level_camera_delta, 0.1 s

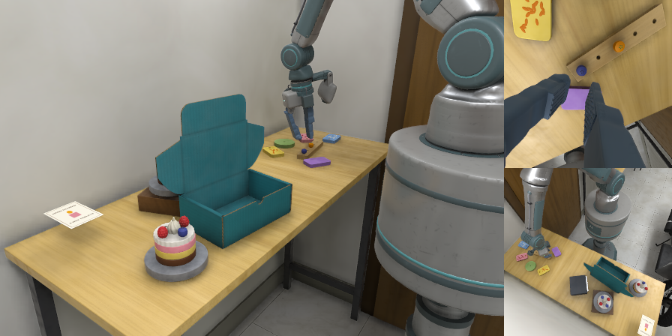R 180 351 1174, 19 98 3, 95 -19 25, 24. Camera 434, 0 37 93, 100 -1 0

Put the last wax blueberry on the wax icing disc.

R502528520501503500500
